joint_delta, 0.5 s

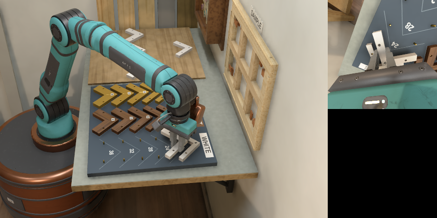R joints 58 24 72 0 84 -97, 510 -706 49, 0 0 -100, -63 77 0, 19. Camera 254 -1600 946, 18 76 -62, 97 -23 0

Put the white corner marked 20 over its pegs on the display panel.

R500500516500485500481
